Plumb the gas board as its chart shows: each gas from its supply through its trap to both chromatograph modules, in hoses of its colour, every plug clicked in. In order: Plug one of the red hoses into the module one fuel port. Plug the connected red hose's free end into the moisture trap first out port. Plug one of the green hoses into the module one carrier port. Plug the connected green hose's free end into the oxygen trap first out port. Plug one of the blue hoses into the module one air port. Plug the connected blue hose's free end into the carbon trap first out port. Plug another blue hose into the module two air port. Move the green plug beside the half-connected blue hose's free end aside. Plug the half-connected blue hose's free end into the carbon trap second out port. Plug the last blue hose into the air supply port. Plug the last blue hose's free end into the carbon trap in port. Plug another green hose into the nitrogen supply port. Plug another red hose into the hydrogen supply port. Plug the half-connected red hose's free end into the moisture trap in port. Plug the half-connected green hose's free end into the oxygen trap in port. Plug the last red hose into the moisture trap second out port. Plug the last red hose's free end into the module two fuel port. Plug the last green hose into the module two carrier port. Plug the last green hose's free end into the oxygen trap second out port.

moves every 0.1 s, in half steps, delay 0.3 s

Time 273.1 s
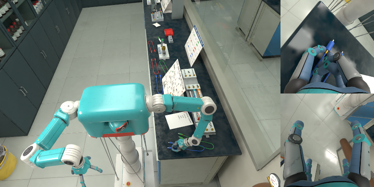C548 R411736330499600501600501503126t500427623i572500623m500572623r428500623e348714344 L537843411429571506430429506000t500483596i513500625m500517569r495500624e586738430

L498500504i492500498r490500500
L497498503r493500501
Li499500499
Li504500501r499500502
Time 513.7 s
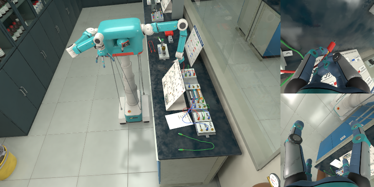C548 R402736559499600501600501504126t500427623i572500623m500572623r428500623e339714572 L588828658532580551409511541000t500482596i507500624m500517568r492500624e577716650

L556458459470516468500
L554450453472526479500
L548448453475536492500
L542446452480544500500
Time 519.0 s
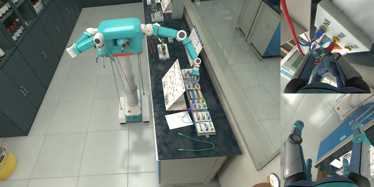C548 R402736559499600501600501504126t500427623i572500623m500572623r428500623e339714572 L604825567487568428512573567000t500483596i507500624m500517568r492500624e575740645

L498514504500500500500i499500499r502500499
L498516504i498500499r503500499
L500518504i497500499r505500499
L498520506i496500498r506500498
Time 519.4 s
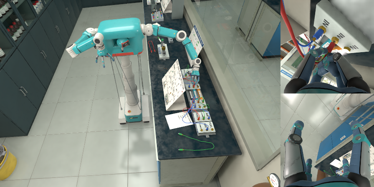C548 R402736559499600501600501504126t500427623i572500623m500572623r428500623e339714572 L604826567487568428512574567000t500482596i508500623m500517568r492500623e575742645

L498522506i495500498r507500498
L498522506i493500498r507500497
hold
hold
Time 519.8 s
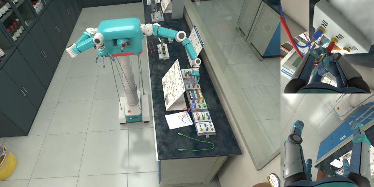C548 R401736560499600501600500504126t500427623i572500623m500572623r428500623e339714572 L605827567487567427512574566000t500483596i508500623m500517568r493500624e574743645

L497522503
hold
hold
L497516501
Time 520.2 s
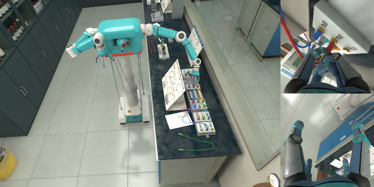C548 R401736560499600501600501504126t500427623i572500623m500572623r428500623e339714572 L605827567487567427512574566000t500482596i508500624m500517568r493500624e574744645

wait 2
L499508502
L498500504
L499496502
L499494502i498500498r501500499
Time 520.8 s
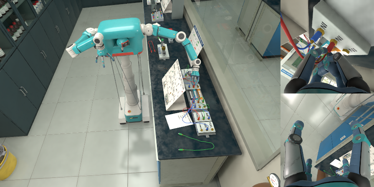C548 R401736560499600501600501504126t500427623i572500623m500572623r428500623e339714572 L605827567487568427512574567000t500483596i508500624m500517568r493500624e574743645

L499494502i497500497r502500498
Li496500496r503500497
Li494500495r505500496
Li493500495r506500495
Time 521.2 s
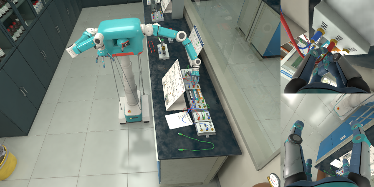C548 R402736559499600501600501504126t500427623i572500623m500572623r428500623e339714572 L604827567487568428512573567000t500483596i508500624m500517568r492500624e575742645

Li492500496r507500496
hold
Li510500500r490500500
hold
Li510500500r490500500
Li512500500r489500501
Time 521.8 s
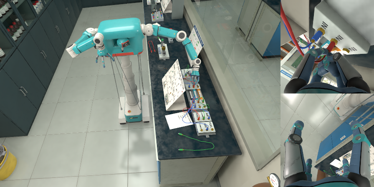C548 R402736559499600501600501504126t500427623i572500623m500572623r428500623e339714572 L604827567487568428512573567000t500483596i507500622m500516568r492500622e575742645

Li507500501r494500501
Li503500501r497500501
Li500500502r500500501
Li499500501
